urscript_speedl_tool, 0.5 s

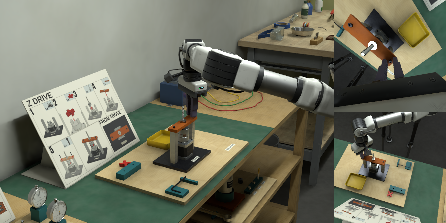R 85 597 1588, 0 100 1, -47 -1 88, 17. Base. Camera 761, 0 35 94, 100 0 0

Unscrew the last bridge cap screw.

speedl(in_tool([0.001, -0.030, -0.024, 0.00, -0.01, 1.80]), a=5)
rq_move(216)
set_base([0.000, 0.000, 0.000])
